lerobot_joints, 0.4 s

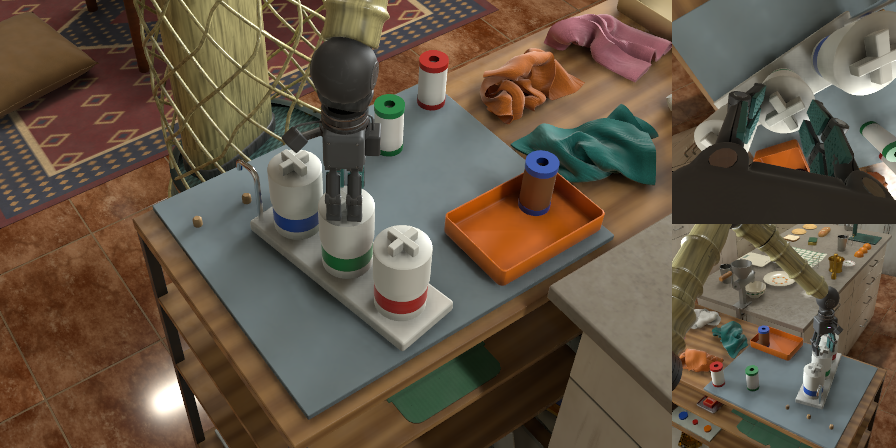R joints 114 1 -41 96 59 -43 76, 685 -569 983, -1 1 -100, -53 85 1, 56. Torso joints 817. Camera 1242 -1319 1940, -41 53 -74, 81 59 -2
{"j1.pos": 114.5, "j2.pos": 1.2, "j3.pos": -40.7, "j4.pos": 96.0, "j5.pos": 59.2, "j6.pos": -43.1, "j7.pos": 76.2, "grip.pos": 50, "t1.pos": 817.5}

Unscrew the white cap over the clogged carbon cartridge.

{"j1.pos": 114.4, "j2.pos": 1.5, "j3.pos": -40.3, "j4.pos": 95.9, "j5.pos": 59.3, "j6.pos": -42.5, "j7.pos": 75.4, "grip.pos": 29, "t1.pos": 817.4}
